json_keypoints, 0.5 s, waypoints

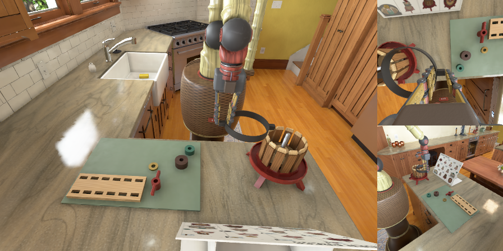R 476 -10 253, 1 0 -100, -7 -100 0, 29. Base. Camera 1028 -127 653, -79 -1 -62, -2 100 1
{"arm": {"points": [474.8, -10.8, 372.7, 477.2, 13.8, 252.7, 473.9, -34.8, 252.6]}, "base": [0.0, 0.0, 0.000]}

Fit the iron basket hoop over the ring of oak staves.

{"arm": {"points": [489.4, 123.5, 382.3, 490.2, 138.1, 262.7, 489.6, 117.8, 262.0]}, "base": [-0.1, -0.1, 0.000]}
